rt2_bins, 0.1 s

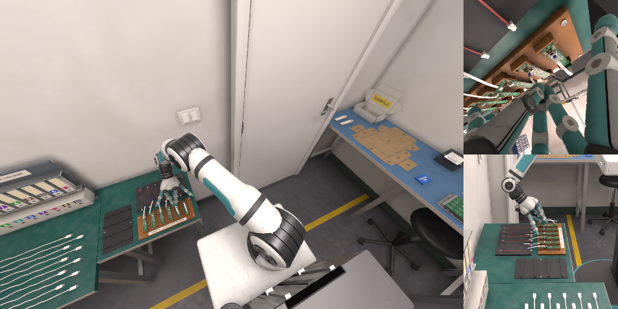R 468 300 865, -67 8 -73, -73 4 68, 0, tips 0 -5 150, 99 -32 140, 6 5 151, -6 5 151, -99 -32 140. Base. Camera 13 158 1731, 58 -26 -77, -40 -92 0

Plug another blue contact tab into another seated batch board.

0 128 128 129 128 127 128 255 128 128 128 128 128 128 128 128 128 128 128 128 128 128 128 128 128 128
